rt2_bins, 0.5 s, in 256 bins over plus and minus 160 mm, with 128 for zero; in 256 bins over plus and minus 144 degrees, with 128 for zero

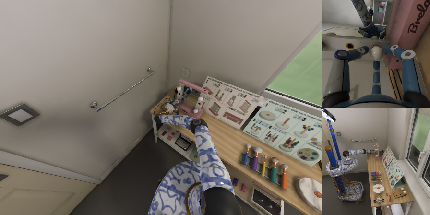R 683 305 88, 96 -28 -8, 4 39 -92, 41, tips 0 -28 146, 25 15 147, -24 15 146. Base. Head 22 50. Camera 12 180 802, 60 24 -77, 38 -93 0

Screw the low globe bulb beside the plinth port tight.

0 127 128 129 75 143 125 178 128 128 128 128 128 128 128 128 128 128 128 128 128 128
